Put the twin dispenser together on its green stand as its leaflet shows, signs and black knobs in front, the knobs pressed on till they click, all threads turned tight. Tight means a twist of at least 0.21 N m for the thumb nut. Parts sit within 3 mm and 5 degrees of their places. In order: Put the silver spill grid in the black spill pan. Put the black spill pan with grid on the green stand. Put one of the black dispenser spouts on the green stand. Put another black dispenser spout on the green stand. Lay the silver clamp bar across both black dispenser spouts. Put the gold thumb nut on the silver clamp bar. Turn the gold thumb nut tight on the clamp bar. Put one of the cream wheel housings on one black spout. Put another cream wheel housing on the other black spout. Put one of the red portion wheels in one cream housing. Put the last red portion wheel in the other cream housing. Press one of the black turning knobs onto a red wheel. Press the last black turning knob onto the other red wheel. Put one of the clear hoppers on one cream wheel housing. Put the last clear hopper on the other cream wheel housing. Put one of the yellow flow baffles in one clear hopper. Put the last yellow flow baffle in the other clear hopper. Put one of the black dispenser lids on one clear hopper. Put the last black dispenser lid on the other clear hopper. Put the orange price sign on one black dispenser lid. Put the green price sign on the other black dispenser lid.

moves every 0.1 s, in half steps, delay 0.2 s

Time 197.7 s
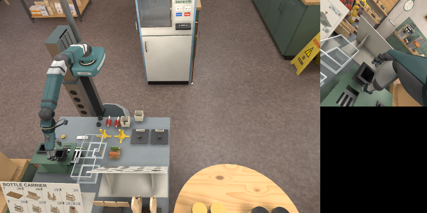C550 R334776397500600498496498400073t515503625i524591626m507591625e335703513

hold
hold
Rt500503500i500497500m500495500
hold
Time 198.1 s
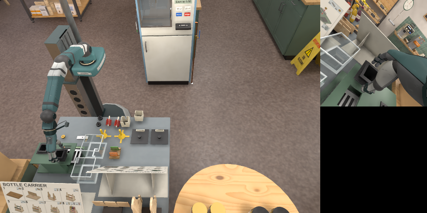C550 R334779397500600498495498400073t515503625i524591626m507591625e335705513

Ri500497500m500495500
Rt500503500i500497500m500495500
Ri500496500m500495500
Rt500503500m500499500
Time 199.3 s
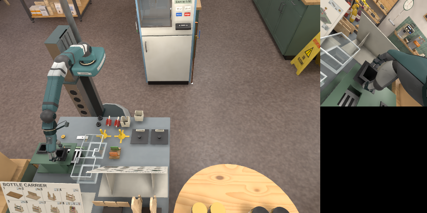C550 R334779397500600498495498400057t515510625i524580626m507584625e335705513

Rt501511499i499495500m500494499
hold
Rt500511499i500493499m500493499
Ri500493499
hold
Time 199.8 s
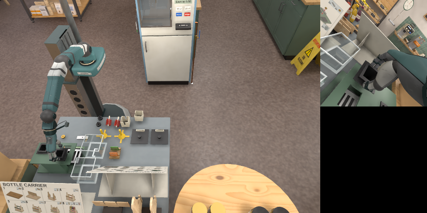C550 R334779397500600498495498400056t515511624i524580625m507583625e335705513

Ri499495500
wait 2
R500494506
R501490511
R501490520
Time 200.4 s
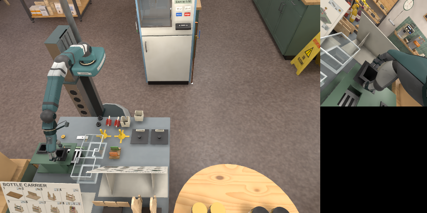C550 R334779397500600498495498400055t515511624i524579626m507583625e335705513

R502494528
R502498534
R504498535
R504500535
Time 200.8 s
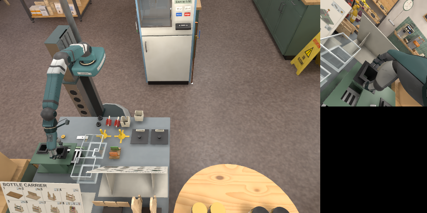C550 R334778401500600498495498400055t515511624i524579626m507583625e335699515

R502500534t502511499i500494499
R502498534
R502498534
R501500523
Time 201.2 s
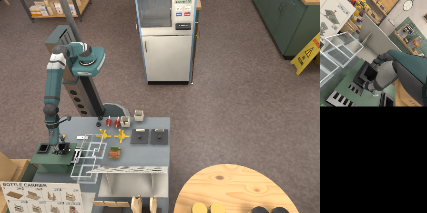C550 R335778408501600497495498400055t515511624i524579625m507583625e335691519

hold
hold
hold
hold
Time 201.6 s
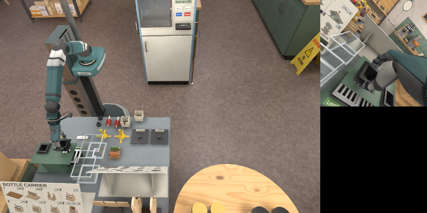C550 R335778413501600498495498400055t515510624i524579625m507582625e335687522

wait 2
R498504499
R498508499
R498514499
R498520499
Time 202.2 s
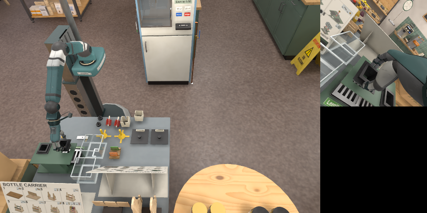C550 R335778412501600498495498400055t515510624i524579625m507582625e335687522

R500534500
R500546500
R500548500
R500538500
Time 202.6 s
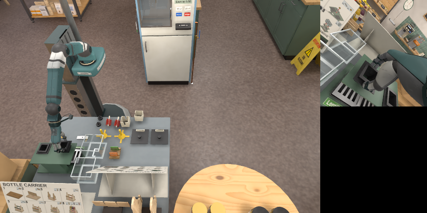C550 R335782412500600498495498400055t515510624i524579625m507582625e335690520

R500520500
hold
hold
Rt500509500i499496500m500496499
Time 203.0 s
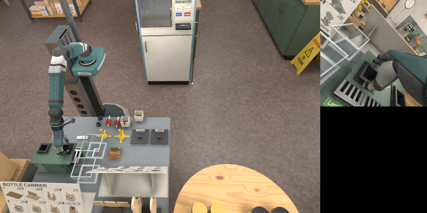C550 R335790412500600498495498400055t515510624i524579625m507582625e335693518

Rt500503500i500499500m500499500
Rt500499500i500501500m500501500
Rt500497500i500503500m500503500
Rt500495500i500505500m500506500
Rt500492500i500510500m500506500
Ri500508500
Rt500495500
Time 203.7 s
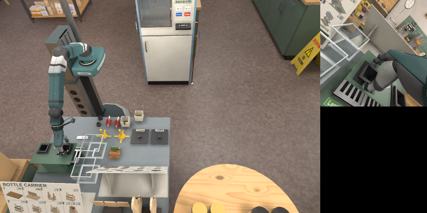C550 R335790412500600498495498400064t515506624i524583625m507587625e335693518

R500494503t500507500i500493500m500494500
R501472511t500513500i500488500m500488500
R500450527t500513500i500488500m500488500
R502458558t500512500i500495500m500495500
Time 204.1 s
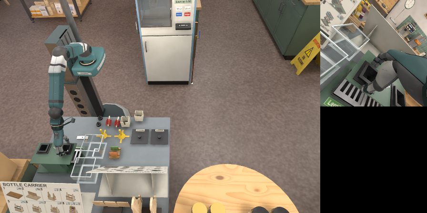C550 R335790412500600498495498400066t515505624i524585625m507586625e335693518

R503486585t500503500i500495500m500496500
R503514596t500503500
R503532593t500499500i500499500m500499500
R505554579t500505500i499498500m500498500
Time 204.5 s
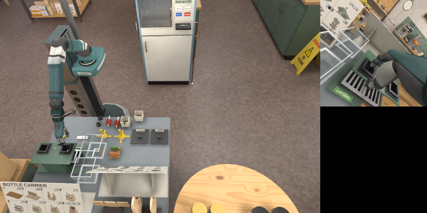C550 R335784425500600497495497400044t515516624i524576625m507576625e335682526

R506572566t500503500i499500500m500499500
R506582556502498501500t500503500i500498500m500498500
R506586551t499500500i501500500m499500500
R507588549
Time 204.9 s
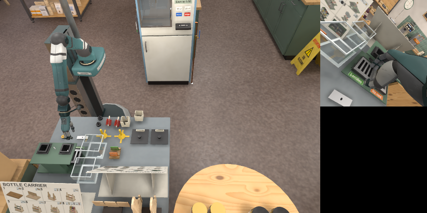C550 R336795441500600497495497400040t515519624i523574625m507574625e336677530

R507590549500498500500i500501500m500501500
R509588548
R507582543500498500500
R505552528
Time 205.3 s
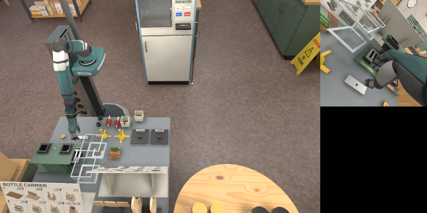C550 R337814451500600497497497400040t515519624i524574625m506574625e336683525

R502522513
hold
hold
hold
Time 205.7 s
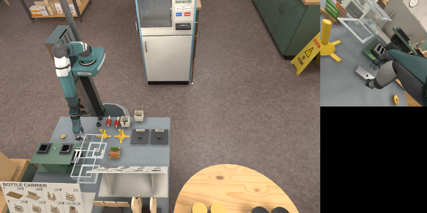C550 R338823456500600497498497400040t515519624i524574625m506575625e336690520

R498498499
hold
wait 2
R497516500
R497530500502498501500
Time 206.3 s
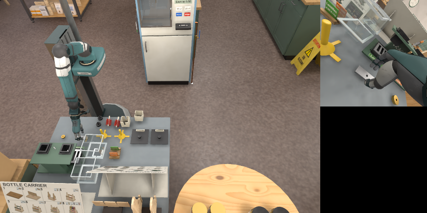C550 R338823456500600497498497400040t515519624i524574625m506575625e336690520

R497532500
R498522499
R500512500
R500504500
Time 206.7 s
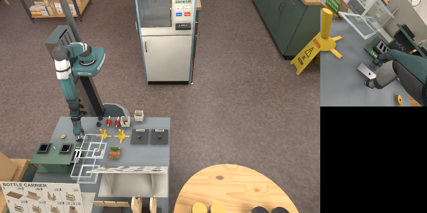C550 R338827456499600498498498400040t515519624i524574625m506575625e336693518

Rt501500500
Rt501505500i500495500m500495500
hold
Ri500495500m500495500
R500502500t500505500i500494500m500495500
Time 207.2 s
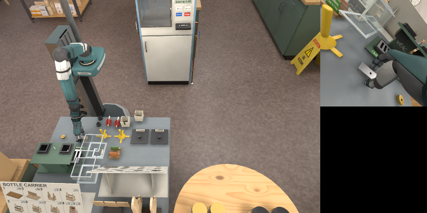C550 R338829456499600498498498400037t515520624i524572626m506572625e336694518

Rt500505500i500495500m500495500
Rt500505500i500494500m500495500
Rt500506500i500494500m500495500
Rt500506500i500494500m500495500
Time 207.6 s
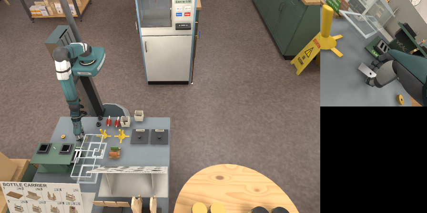C550 R338828456499600498498498400026t515524625i524565626m506566625e336694518

Rt500503499i500498499m500499499
Rt501508498i499497499m500498499
Rt501512497i499496498m500497498
Rt501514497i499495498m500496498
Rt501513497
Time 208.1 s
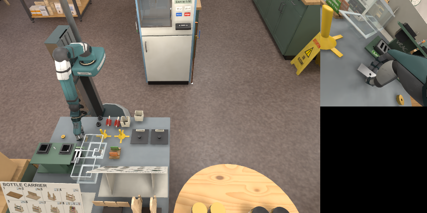C550 R338828456499600498498498400023t515525625i524562626m507563625e336694518

Ri499494498m499495498
hold
hold
R498488499497500500500
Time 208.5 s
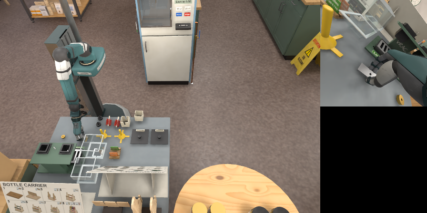C550 R338829456499600498498498400022t515526625i524562625m506563625e336694518

R498474499
R498464499
R500466500498502499500
R500478500
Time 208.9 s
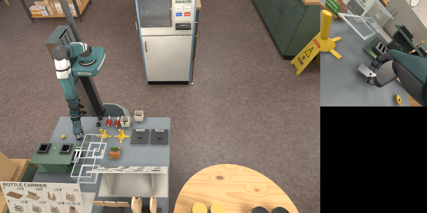C550 R338825456499600497498497400021t515526625i524562625m506563625e336692519

R500492500
hold
hold
hold
hold
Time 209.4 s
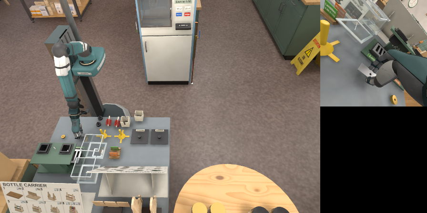C550 R337822456500600497497497400021t515526625i524562625m506563625e336689521

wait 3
R492460479
R486422458500502500500
R482402447500502500500
R482404447502502501500
R481404446502502501500
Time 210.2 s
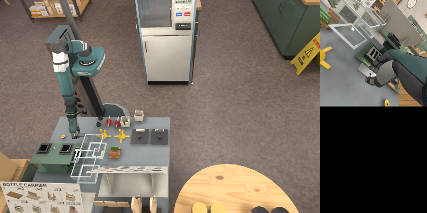C550 R336814452499600497497497400021t515526625i524562625m506563625e335685524

R481404446
R481410440500504500500
R479418433
R475434419502504501500
